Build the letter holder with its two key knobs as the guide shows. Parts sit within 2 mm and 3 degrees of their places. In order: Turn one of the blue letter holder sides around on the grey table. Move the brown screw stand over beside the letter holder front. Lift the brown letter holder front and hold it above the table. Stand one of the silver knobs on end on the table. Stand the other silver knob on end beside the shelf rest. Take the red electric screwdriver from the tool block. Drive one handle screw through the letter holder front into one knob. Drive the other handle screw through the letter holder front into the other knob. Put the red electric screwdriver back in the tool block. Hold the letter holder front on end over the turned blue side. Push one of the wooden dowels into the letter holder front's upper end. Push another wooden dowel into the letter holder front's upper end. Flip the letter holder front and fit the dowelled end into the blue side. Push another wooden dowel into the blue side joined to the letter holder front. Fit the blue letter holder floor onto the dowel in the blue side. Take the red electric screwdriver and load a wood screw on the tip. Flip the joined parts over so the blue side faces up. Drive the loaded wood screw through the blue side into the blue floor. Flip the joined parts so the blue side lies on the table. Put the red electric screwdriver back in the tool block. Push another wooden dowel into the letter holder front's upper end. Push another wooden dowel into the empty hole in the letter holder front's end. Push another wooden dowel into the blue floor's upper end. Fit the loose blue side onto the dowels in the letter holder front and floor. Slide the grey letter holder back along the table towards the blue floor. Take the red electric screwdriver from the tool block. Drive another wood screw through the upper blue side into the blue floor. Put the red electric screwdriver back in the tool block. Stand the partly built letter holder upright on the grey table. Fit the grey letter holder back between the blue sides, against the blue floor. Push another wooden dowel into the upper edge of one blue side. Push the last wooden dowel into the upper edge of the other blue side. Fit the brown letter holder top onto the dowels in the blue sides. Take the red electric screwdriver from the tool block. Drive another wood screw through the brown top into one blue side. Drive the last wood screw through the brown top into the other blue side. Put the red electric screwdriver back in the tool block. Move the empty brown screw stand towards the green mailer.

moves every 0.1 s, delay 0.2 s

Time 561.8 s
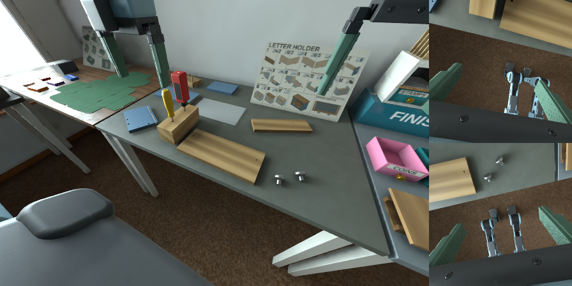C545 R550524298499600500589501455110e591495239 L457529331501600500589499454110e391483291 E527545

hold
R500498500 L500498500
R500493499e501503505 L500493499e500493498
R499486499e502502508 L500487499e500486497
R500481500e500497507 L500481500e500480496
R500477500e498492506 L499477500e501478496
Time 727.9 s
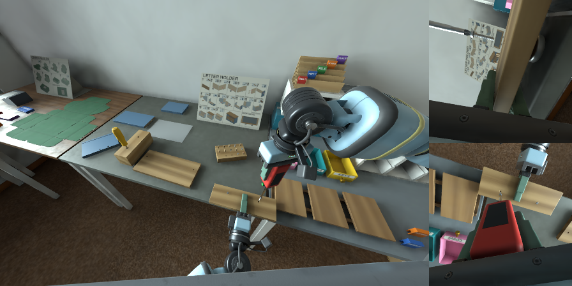C545 R537590311500600500403500477042e610547290 L524637318525499597500600501016e445626226 E497545

R500499500
R500497500
R501487499
R502478497 L499499499
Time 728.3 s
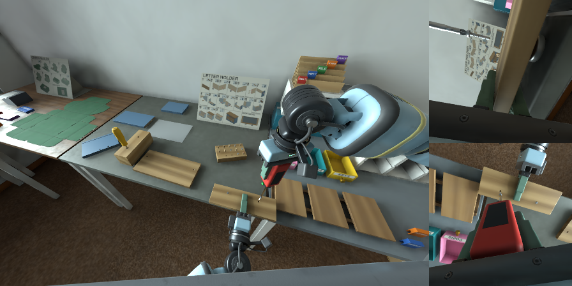C545 R537590311500600500403500477042e610547290 L524637318525499597500600501016e445626226 E497545

R504484487 L498493495
R505495479 L496488489500501500500
R504500484499500500500 L492488479500502500500
R501500494 L488491470500502500500
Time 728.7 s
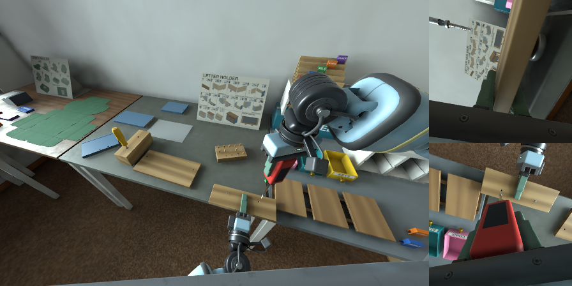C545 R538584308500600500403500477042e611545289 L524636317525499597500600501016e444626225 E497545

L489495472500502500500
L492496480
L496497490500501500500
hold
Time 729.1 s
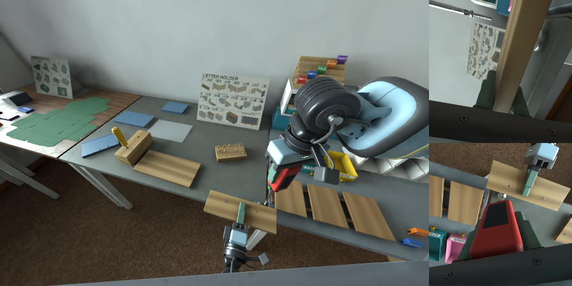C545 R539584304500600499403500477042e612545288 L520633306528500596500600500016e437627216 E497545

L500500500
hold
L500500501
L503501508500499500500
L507503517501498500500
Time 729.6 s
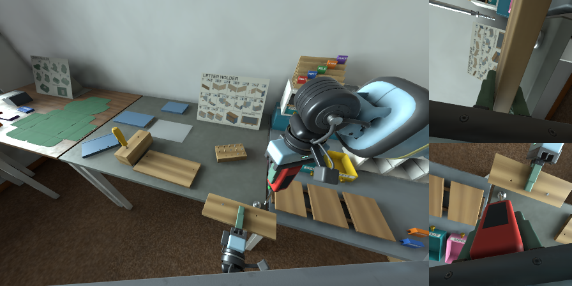C545 R539584304500600499403500477042e612545288 L519632304529500596500600500016e435627214 E497545

L511505525501498500500
L512506528501498500500
L510506524500498500500
L506507516
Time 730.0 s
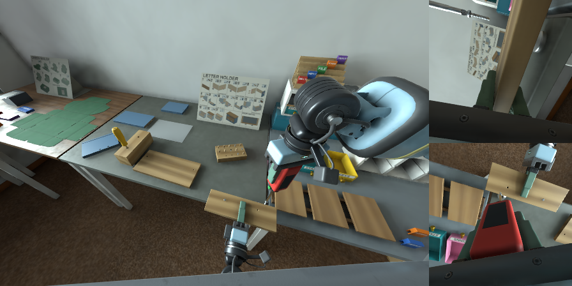C545 R539584304500600499403500477042e612545288 L521634310526499596500600501016e440627219 E497545

L503504507
hold
hold
hold
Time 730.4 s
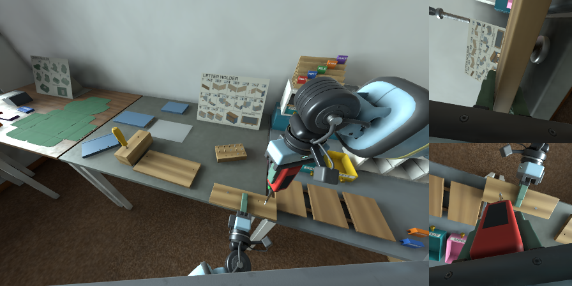C545 R539584304500600499403500477042e612545288 L524636318525499597500600501016e445626225 E497545

L500501500
L500502500
L500503500
L500503500
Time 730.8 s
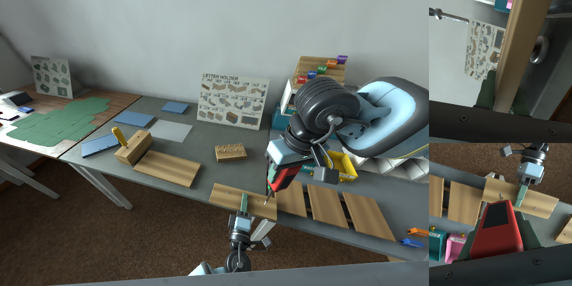C545 R539584304500600499403500477042e612545288 L525637318525499597500600501016e445626225 E497545

L500503500
L500500500500500500500
hold
hold
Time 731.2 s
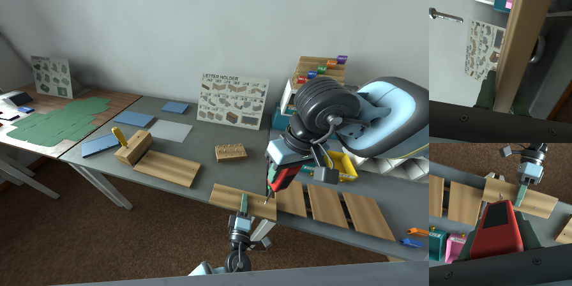C545 R539584304500600499403500477042e612545288 L525637318525499597500600501016e445626226 E497545

hold
hold
hold
R500500501
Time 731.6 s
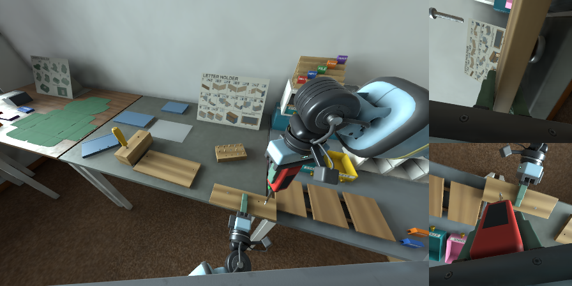C545 R539584304500600499403500477042e612545288 L525637318525499597500600501016e445626226 E497545

R498506508
R496514515
R496518516501500500500
R497517511
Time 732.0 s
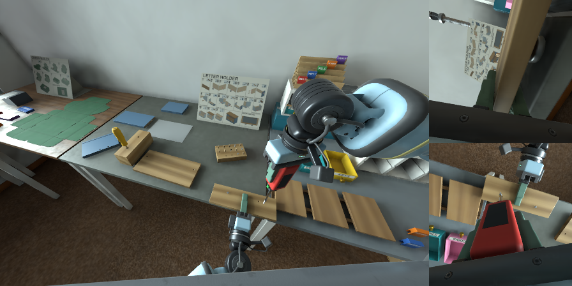C545 R538586307500600499403500477042e612546288 L525637318525499597500600501016e445626226 E497545

R498509505 L499499500
hold
R500499500
hold
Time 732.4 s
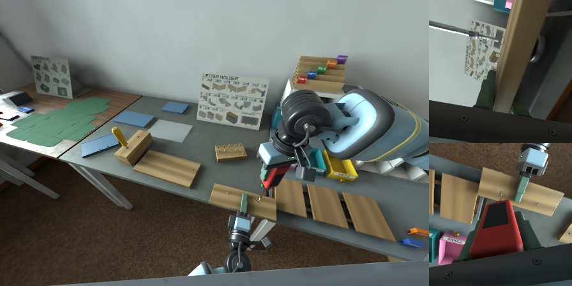C545 R537592311500600500403500477042e610549289 L524637318525499597500600501016e445626226 E497545

hold
R500501500
R501504500
R501505500
R500505500
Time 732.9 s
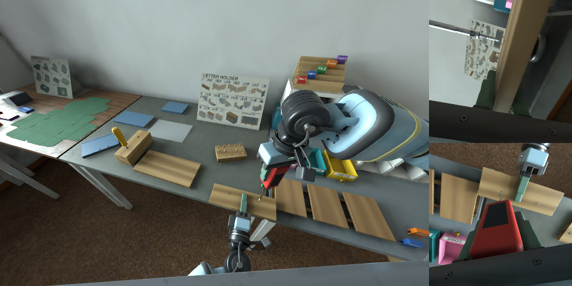C545 R537592311500600500403500477042e610549289 L524637318525499597500600501016e445626226 E497545

R500504500
R500505500
R500505500
R500505499
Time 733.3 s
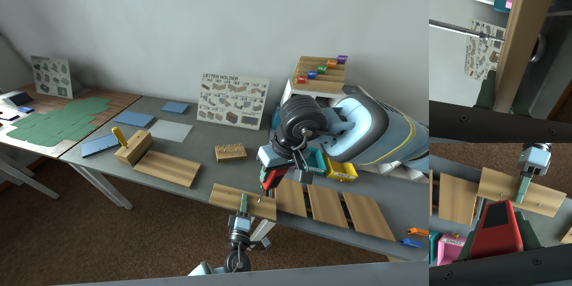C545 R538595311500600500403500477042e610551289 L524637318525499597500600501016e445626226 E497545

R500504500
R499504500
R499504500
R500499500
